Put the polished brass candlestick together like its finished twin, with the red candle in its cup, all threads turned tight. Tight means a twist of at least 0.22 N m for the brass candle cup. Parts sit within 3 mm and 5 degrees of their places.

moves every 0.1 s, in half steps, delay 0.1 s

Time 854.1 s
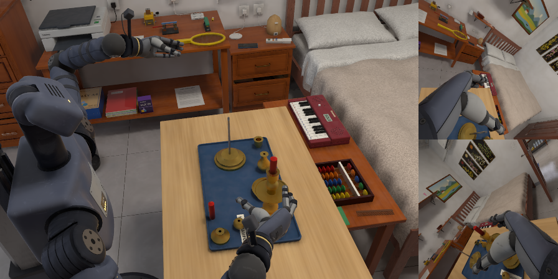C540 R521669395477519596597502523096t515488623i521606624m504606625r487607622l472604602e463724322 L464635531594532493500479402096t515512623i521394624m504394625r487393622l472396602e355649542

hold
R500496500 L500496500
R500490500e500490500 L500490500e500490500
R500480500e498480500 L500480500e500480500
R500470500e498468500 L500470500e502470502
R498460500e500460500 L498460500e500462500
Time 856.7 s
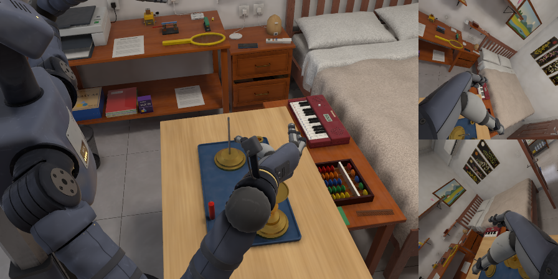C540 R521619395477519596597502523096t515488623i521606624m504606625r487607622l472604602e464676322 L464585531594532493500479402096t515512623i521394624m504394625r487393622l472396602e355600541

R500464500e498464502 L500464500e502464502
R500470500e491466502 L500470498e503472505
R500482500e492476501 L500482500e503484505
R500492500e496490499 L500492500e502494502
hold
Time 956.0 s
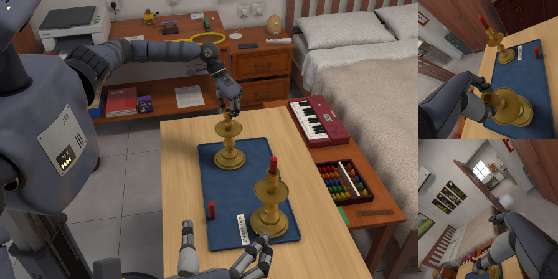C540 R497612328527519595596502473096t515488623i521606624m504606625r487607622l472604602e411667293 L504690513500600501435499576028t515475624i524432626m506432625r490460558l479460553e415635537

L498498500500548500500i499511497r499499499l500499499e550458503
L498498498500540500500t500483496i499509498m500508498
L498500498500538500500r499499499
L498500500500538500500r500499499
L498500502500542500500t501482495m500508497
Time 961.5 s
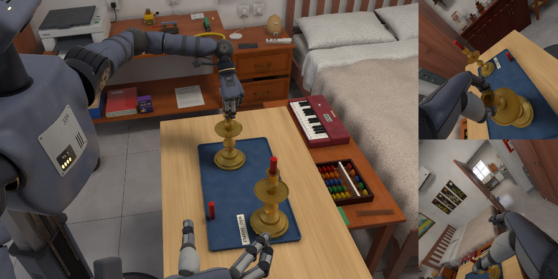C540 R497612328527519595596502473096t515488623i521606624m504606625r487607622l472604602e411667293 L504690513500600500484500599028t514475624i524432626m506432625r490459556l478459551e427627538

L498500500500552500500t502482495i499510497m500507497
L498500500500556500500t502483496m500506498
L498498500502556500500t502484496
L498498500502556500500
L498498500500556500500t502485496i499509498e541516477
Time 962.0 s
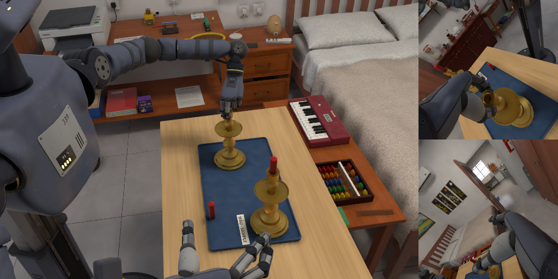C540 R497612328527519595596502473096t515488623i521606624m504606625r487607622l472604602e411667293 L504690513500600500532500595028t514475624i524432625m506432625r490457556l478459551e438635532

L498498500500542500500t501493499i500504499m500503499
L498498500502524500500t500501500i500499500m500499500e518496493
Lt500502500i500498500m500498500
L498498502500502500500t500502500i500497500m500497500
Lt500503500i500496500m500496500
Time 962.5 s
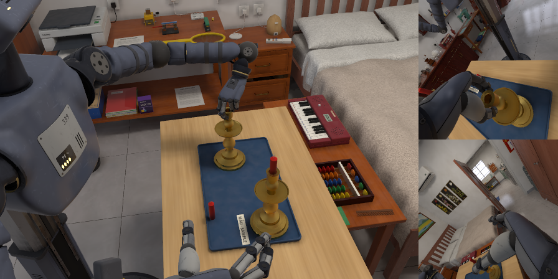C540 R497612328527519595596502473096t515488623i521606624m504606625r487607622l472604602e411667293 L504690513500600501560499580032t515477625i524430626m506431625r490457556l478459551e445637529

Li500497500
Lr500501501l500500501
Lr500502504l500501504
Ll500501503
Lr500501507l501502505
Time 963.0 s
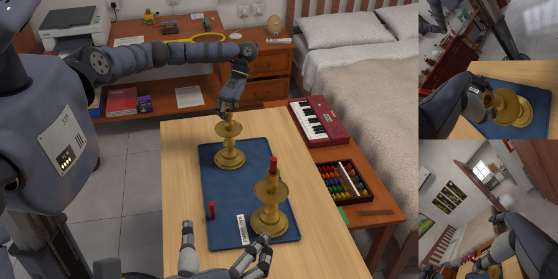C540 R497612328527519595596502473096t515488623i521606624m504606625r487607622l472604602e411667293 L504690513500600500560500580038t514480625i524427626m506427625r490458557l478459552e445637529

Lt501500500r500501505l501500503e501516494
Lr500501504l500500503e499522492
L500500498500484500500r500500502l500500502
L500500500500460500500r500500502
L498500500500440500500
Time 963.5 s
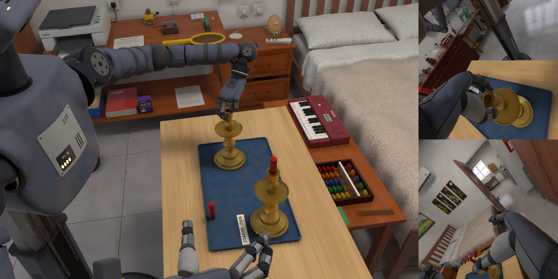C540 R497612328527519595596502473096t515488623i521606624m504606625r487607622l472604602e411667293 L504690513500600500556500583039t515480625i524427626m506427625r490460564l478460557e444639528

L498498502500430500500l501500501e444476530
L500498500500426500500e438480527
L500500500500426500500e435496521
L500500498500428498500l500501501
L500502500500426498500
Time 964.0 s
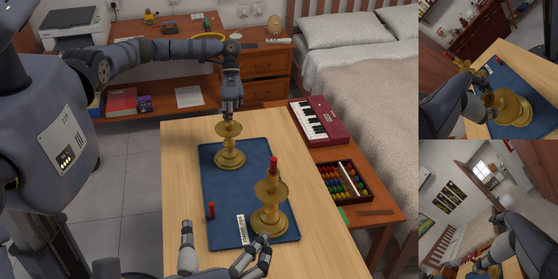C540 R497612328527519595596501473096t515488623i521606624m504606625r487607622l472604602e411667293 L504690513500600500497500600039t515480625i524427626m506427625r490460566l479460559e430635535

L498500502500414500500
L498500502500402500500
L498498502500400500500
L500498502500404500500
L500500500500408500500e450510493
